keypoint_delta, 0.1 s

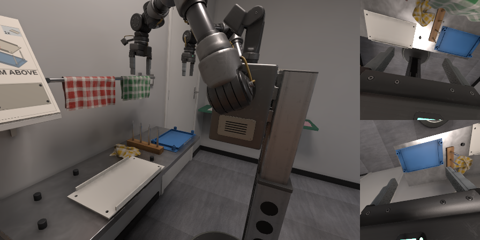R 50 27 1137, 0 100 0, -41 0 -91, 110. L -185 28 878, 0 100 0, 41 0 91, 110. Base. Camera 487, 2 28 96, 100 -7 0

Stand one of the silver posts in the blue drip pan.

R502500501499500500499500500 L500499502501500499501500499 B500500511
